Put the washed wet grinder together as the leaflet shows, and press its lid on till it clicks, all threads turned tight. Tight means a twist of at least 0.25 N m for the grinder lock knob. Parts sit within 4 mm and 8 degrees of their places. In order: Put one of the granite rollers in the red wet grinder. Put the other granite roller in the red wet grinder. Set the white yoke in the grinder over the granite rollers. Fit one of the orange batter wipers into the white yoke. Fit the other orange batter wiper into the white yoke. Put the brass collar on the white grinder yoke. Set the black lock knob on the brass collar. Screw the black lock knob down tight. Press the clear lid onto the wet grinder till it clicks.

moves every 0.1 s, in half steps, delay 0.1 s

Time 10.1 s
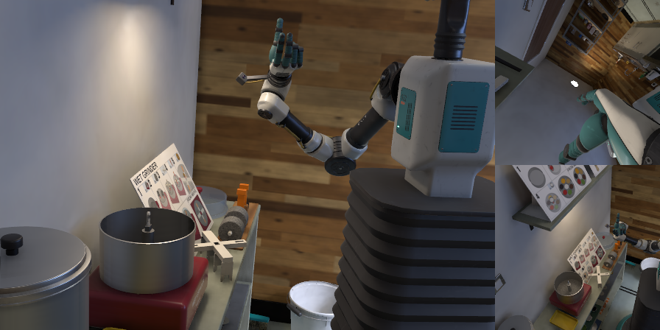C515 R522508592495403477496523403096t515488623i524605624m506606625r490540567l479539560e587601644

R458558508494578490500
R451568522495570474500
R439588538488556454500
R434610554478540439500
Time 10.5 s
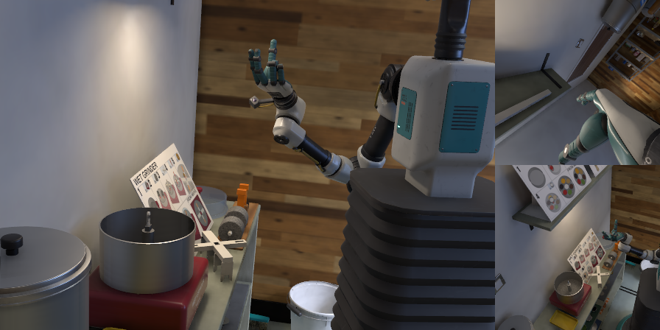C515 R511522596474404492450521416096t515488623i524605624m506606625r490540567l479539560e601609633

R432638567465530425500
R443652570453524420500
R460646562441514426500
R476620547438506440500
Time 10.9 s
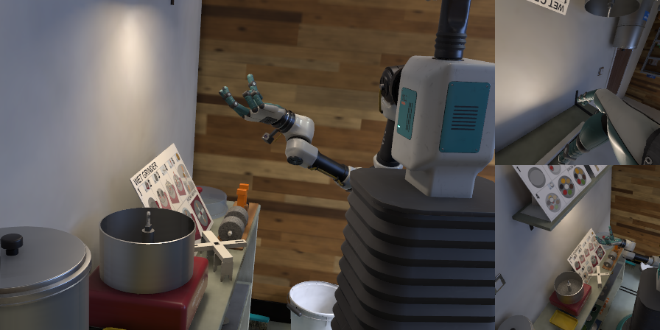C515 R497552612431432524446526420096t515488623i524605624m506606625r490540567l479539560e615610629

R485596535436502452500
R491580526438502460500e518494507
R497576522439504464500e516494509
R501576522439506468500
